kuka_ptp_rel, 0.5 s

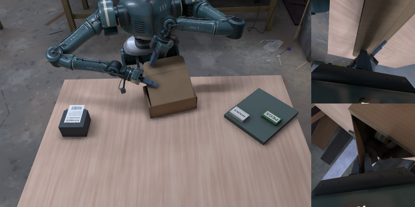R joints 57 62 -79 130 59 -18 -47, 400 -50 924, 39 84 -38, -65 -4 -76, 9. L joints 91 26 -78 129 82 -72 19, 322 -46 998, 16 -49 -86, 99 11 12, 0. Torso joints 343. Base. Camera 1448 -195 1896, -69 9 -72, 20 98 -6

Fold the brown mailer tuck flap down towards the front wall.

R: PTP_REL {A1 -2.50, A2 -0.03, A3 1.01, A4 0.00, A5 -3.75, A6 0.83, A7 0.83}
R: GRIP(4.9)
L: PTP_REL {A1 -6.30, A2 0.03, A3 -7.78, A4 2.54, A5 -12.15, A6 3.82, A7 3.04}
L: GRIP(0.1)
SET_torso({t1 3.0})
